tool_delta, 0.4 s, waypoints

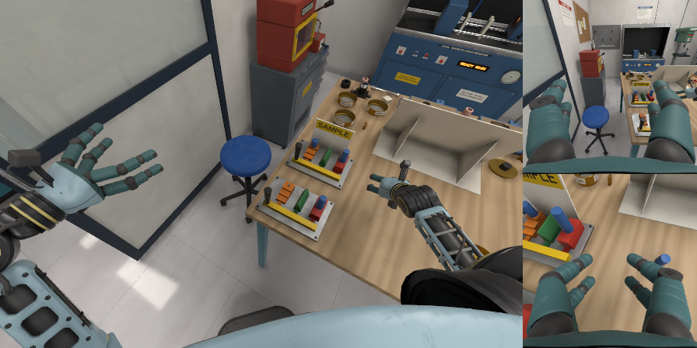R 412 622 413, 16 69 70, 97 1 -22, 45, tips 19 -31 131, 19 31 131, -19 30 131, -19 -30 131. L -250 299 273, 48 7 87, 88 2 -48, 112, tips 19 66 131, 19 -66 131, -19 -66 131, -19 66 131. Base. Camera 749, 0 81 59, 100 0 0

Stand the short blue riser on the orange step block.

R507639579455500542501t500500500i500500500m500500500r500500500 L500500500 B500500500
